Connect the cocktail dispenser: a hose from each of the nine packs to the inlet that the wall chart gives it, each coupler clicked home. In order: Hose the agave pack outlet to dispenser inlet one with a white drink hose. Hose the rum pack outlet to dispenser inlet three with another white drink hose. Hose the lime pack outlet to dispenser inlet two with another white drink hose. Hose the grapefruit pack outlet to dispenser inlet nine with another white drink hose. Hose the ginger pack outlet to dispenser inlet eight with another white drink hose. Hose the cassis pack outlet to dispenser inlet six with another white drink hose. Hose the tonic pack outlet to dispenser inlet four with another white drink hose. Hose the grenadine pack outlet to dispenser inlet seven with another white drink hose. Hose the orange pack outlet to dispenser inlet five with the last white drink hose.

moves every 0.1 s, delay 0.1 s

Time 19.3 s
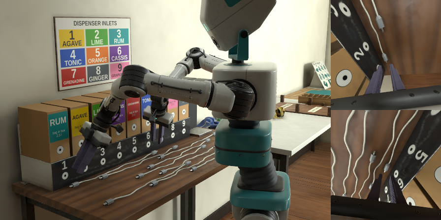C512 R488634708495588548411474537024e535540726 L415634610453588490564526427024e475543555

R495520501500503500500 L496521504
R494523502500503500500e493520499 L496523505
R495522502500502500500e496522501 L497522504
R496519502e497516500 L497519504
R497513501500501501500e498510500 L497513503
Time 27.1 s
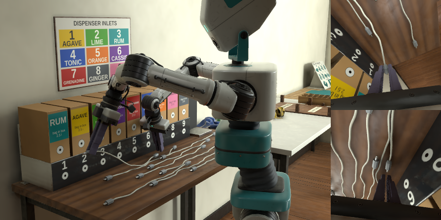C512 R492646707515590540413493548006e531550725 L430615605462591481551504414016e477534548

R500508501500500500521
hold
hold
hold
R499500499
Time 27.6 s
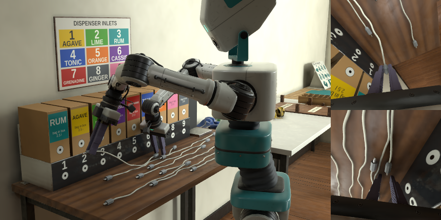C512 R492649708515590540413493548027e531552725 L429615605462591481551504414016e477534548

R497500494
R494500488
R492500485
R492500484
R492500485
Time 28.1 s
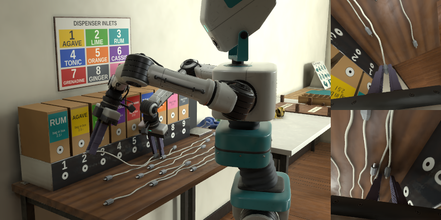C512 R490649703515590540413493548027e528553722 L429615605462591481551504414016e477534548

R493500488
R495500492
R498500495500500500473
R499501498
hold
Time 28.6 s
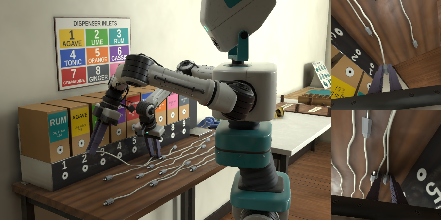C512 R487649698515590540413493548027e524554718 L429615605462591481551504414016e477534548

hold
hold
hold
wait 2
R501490499499497500500 L500500501500502500500
R501477497499494500500 L501499502500505500500
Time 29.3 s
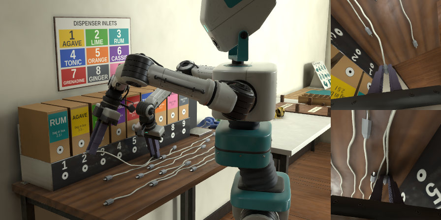C512 R487649697515590540413493548016e524554718 L429615605462591481551504414016e477534548

R501463494500491500500 L503498501500509500500
R503455491501488500500 L504497501500511500500
R503451488500486499500 L506495500500512500500
R504453487500485498500e508471500 L508493499499512500500
R504458485500484498500 L510490497499512499500
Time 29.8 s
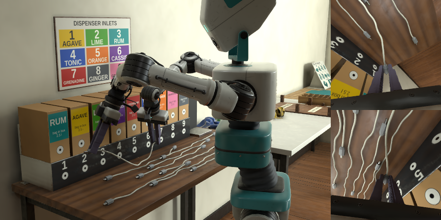C512 R488629694506591542405493531016e528543720 L431614605459590488536504407016e478533543

R504463482500483499500 L511488494500511499500
R505470479500483499500 L513487492500510499500
R505476478500483498500 L514487491499510500500
R506481475500482498500 L515488489498510500500
R507484473500482498500 L517490488499510500500
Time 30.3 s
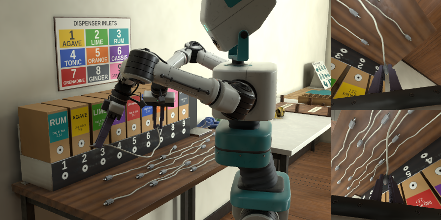C512 R490610683495591542400495499016e530532718 L438608602458591496516503401016e481529533

R509487471500483498500 L519492486499509499500
R509490469500483498500 L519493485499509499500
R509492468500483499500 L520494485499510499500e512497476
R509493467500483499500 L520495485499510500500e513498476
R510494468501484498500 L520496484499509500500e514500476
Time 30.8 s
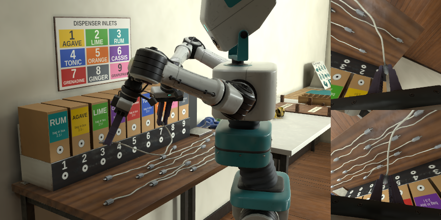C512 R495604667484591539406498465016e527526711 L448603594458591503497501400016e487528519

R509496470501485498500 L518497485499508500500e513503478
R506497477500489499500 L514497489499506499500
R504498486499493500500 L509498494499503499500
R502500494 L504499498
L501500500500501500500
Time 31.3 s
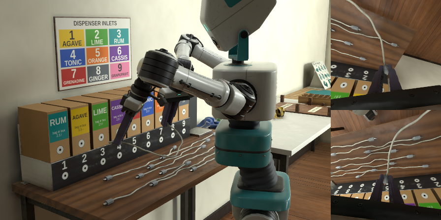C512 R499601653476591535417500444016e523524703 L456601587458591507484500401016e493529509

hold
hold
hold
B501500498
B505500493
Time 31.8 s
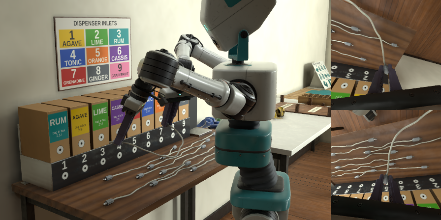C512 R499601653476591534417500444016e523524702 L457601588458591507483500402016e493529509

B509500489
L499501500 B507500492
hold
hold
B500500500
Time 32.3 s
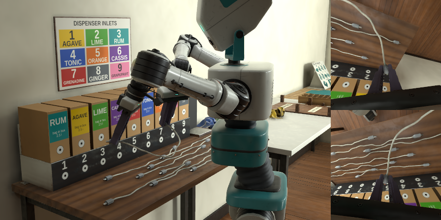C512 R497601655477591535416500446016e522524705 L453601591459591508480500402016e488529512

hold
hold
hold
hold
hold
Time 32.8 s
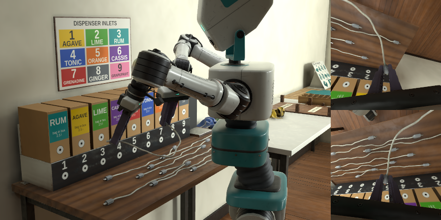C512 R497601655477591535416500446016e522524705 L454601591459591508480500402016e488529511

hold
hold
hold
R491500495498498503500 L494500501500503500500
R480501490496495506500 L488501502501506500500
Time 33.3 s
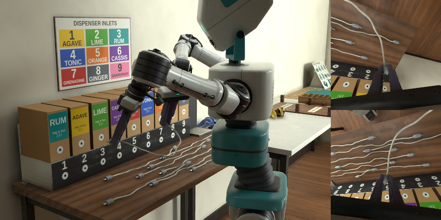C512 R497601655476591534416499445016e522524705 L453601591459591508480500402016e488529511

R468501484493493509500 L481501502502509499500
R460501478491491511500 L475501502502512500500
R455501475490489512500 L471502503502513500500
R452502474489489513500 L471502503502513500500
R450502473489490513500 L471502504502512500500
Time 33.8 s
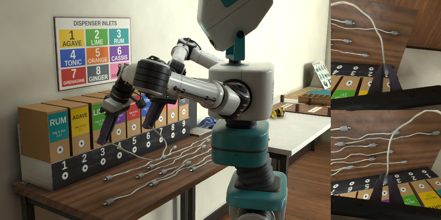C512 R477602644456588516428476435016e521528706 L441602593463591519460503408016e488534508

R449502472489490511500 L470503505502512500500
R449503471490491509500 L471504506502511500500e494504506
R450504471491493508500 L473506507502509500500
R451506471493494506500e486515482 L475512509501506500500
R453509472495496504500 L477520510501504500500
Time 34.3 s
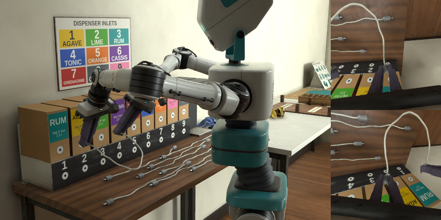C512 R449604629441580493444453431016e516538704 L425605596469590529443507418016e485538511

R461511478497498503500 L481534510
R470513486498499502500 L486546510500501501500
R478513493499499502500 L490552511
R483512498 L492552511
R485510503 L491544511e489517519
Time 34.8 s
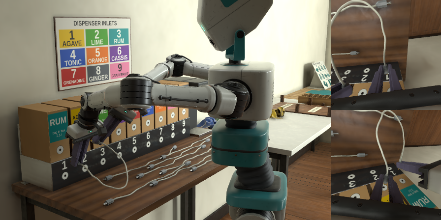C512 R431611621438578488449449431016e510545694 L417627602470590530440507420016e478546520

R484507506 L489534511e490514520
R487504507 L489520510e493510516
R490502506 L491509508
R495500504 L495502504
hold
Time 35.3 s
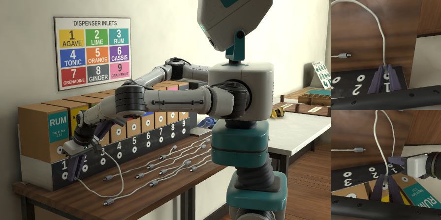C512 R424614624438578488449449431016e509549693 L411640607470590530440507420016e473553529

R500499500
hold
hold
L498500501500500499500
L497501503
L496501503
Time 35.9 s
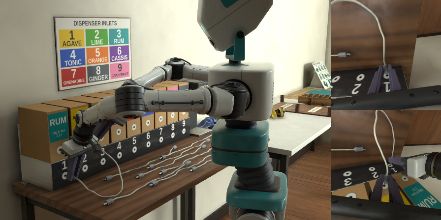C512 R424613624438577488449448431016e509549693 L411640607470590531440507420016e473553530

L496500503
L496500503
L496500503
L495500503
L494499504
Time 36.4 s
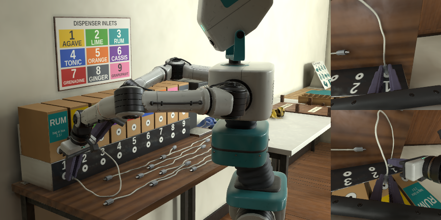C512 R424613624438577488449448431016e509549693 L409641609471591530440507420016e472554532

L494499504
L493499505
L493499505
L492499506
L490499507
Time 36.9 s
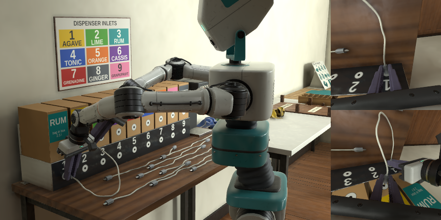C512 R425613624438577488449448431016e509549693 L408641610472591530440507420016e472555535

L489499508
L488499508
L489499508
L487498509
L485498511
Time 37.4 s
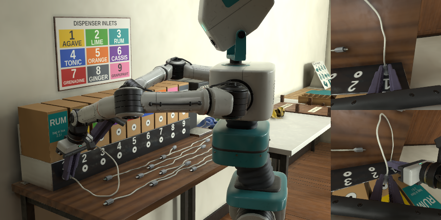C512 R425613624438577488449448431016e509549693 L407641611473592529440507420016e471556537

L498502501500500500500
hold
hold
hold
L498502501
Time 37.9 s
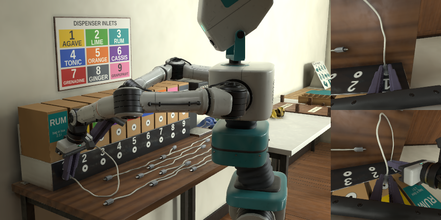C512 R424613625438577488449448431016e509549693 L407641611473592528440507420016e471556537

R499501499
R499501499
R497502501
R495502503
R495502503 L498502502
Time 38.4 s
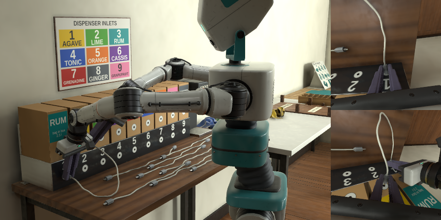C512 R424614625438577488449448431016e509549693 L407641611473592529440508420016e471556537

R496501503
R496501504
R495501504
R495501503
R495500503
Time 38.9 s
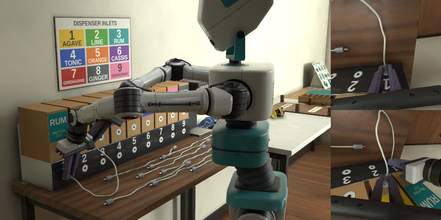C512 R422614626438578488449448431016e509550693 L407641611473592528440507420016e471556537

R494500503
R493500504
R492500505
R491500506
R491500505
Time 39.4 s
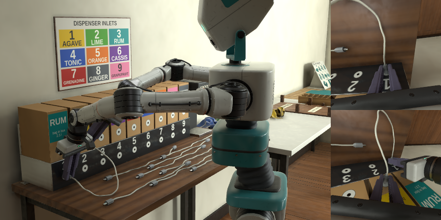C512 R420614627439578488449449431016e509550693 L407641611473592528440507420016e471556537

R490500506
R489500507
R487500508
R487500509
R487499510
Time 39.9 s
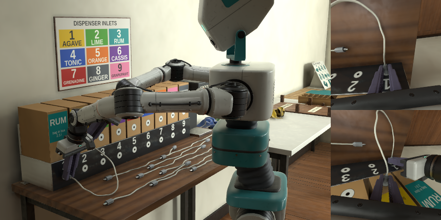C512 R419614628439578487449449431016e509550693 L407641611473592528440507420016e471556537

R488499509
R486499511
R484499512
R483499513
R498502501500500500500 L498502501
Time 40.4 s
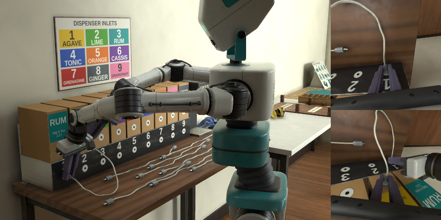C512 R418614628441579486448449431016e509551692 L407641611473592528440507420016e471556537

hold
hold
L498502501
hold
hold
R500502500 L500502500
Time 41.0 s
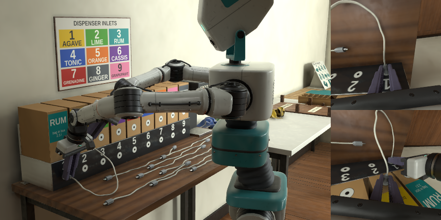C512 R418614628440579486448449431016e509551693 L407641611473592528440507420016e471556537

R501502499 L502502498
hold
hold
R501502499500500499514 L502502498499500499514
hold
hold
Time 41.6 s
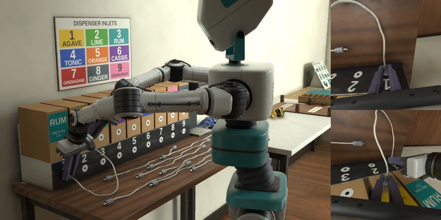C512 R418614628440579486448449431016e509551693 L407641611472592529440507420016e471556536

hold
R501501499
hold
R501499500 L501498500
R503496501 L503489497
R506492502 L507478493
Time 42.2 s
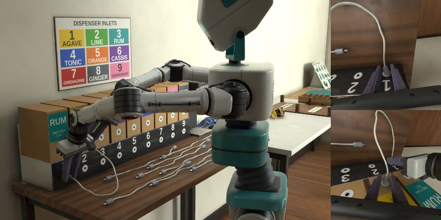C512 R419615628441579486448449431030e509551692 L407641610473592528440507420030e471556536

R511488502 L511465488500499500500
R515485503500501500500 L514456485
R519484506501502500500 L515452483500498500500
R522484507501503499500 L516452482500497499500
R529485510502505498500 L516452481500494499500e515476479
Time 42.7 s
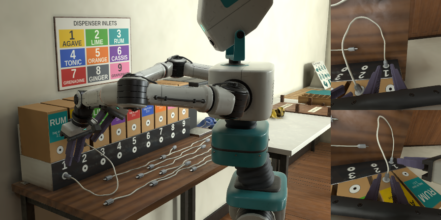C512 R426608629440579487447449432030e511546697 L413621603472592528442507419030e476546525

R536486513502507498500 L515456481500491500500
R543490517503511497500 L512469482499488500500
R548495522504514495500 L509483485499485500500
R547499527505515495500 L507494492499482500500
R545501532505516494500 L507499498499481500500
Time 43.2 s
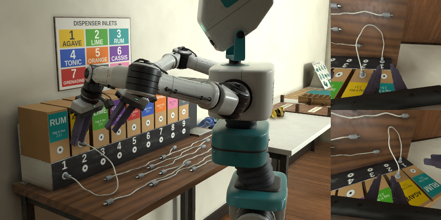C512 R447601637443582501434455440030e517537704 L420602594467592522458506409030e483536515

R542502537505516494500e512486511 L509501505499482500500
R540502540504516494500 L510501509499482500500
R538503542504516493500 L511502512499482500500
R537503544504516493494 L511502516499482500495e493487527
R535502546503517493500 L512502518499481500500
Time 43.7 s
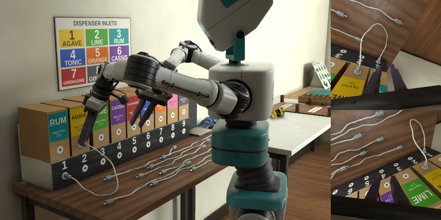C512 R469602657454586522416466459030e524531712 L425602596461592507492505400030e481531523

R534502547503517493500 L512501519499481500500
R534503547502516492500 L513502520499482500500
R533503547502516492500 L513502520500482500500
R532502548502516493500e528502523 L513502521500482500500
R531502547502516493500e530502523 L513502521499482500500
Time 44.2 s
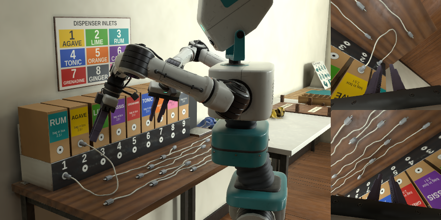C512 R488603682474589537404478485024e536532725 L432603607461592491527503404025e477526541

R531502546501516493500e530506521 L513502521499482500500
R529502546500517493500e531509521 L513501521499482500500
R527501545500516493500e531509518 L513501521499482500500
R526503543500516493500 L513503521500482500500
R522511540500515493500 L511512521500483500500
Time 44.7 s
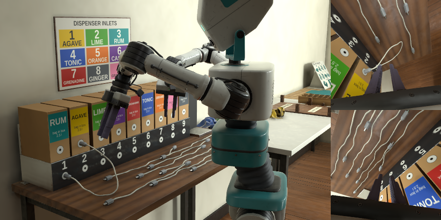C512 R505604707497591541402491515024e554535737 L439604618466591477559501419025e477526562

R516523535500513494500 L509523519499484500500
R509537527500509496500 L506537515499489500500
R503546518500506498500 L502547510500494500500
R499548510500503499500 L499550506501496500500
R498546505500501500500e491512499 L498546504
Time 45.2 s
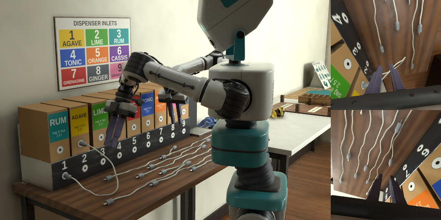C512 R512619724515591539406500535024e562545742 L444619627474591468577500436025e477536578

R498534503e493509499 L499534502500500500500
R498520502e495508499 L499521501
R500510500e499503500 L500510501
R500503500500500500500
hold
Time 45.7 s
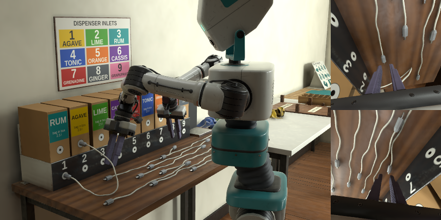C512 R512635726515591539407500536024e559549742 L443635628474591467578500438025e476546582

hold
R498506501500501500500 L498505500
R496513503 L497512500
R495520504500502501500 L496520501
R495523503 L496523501
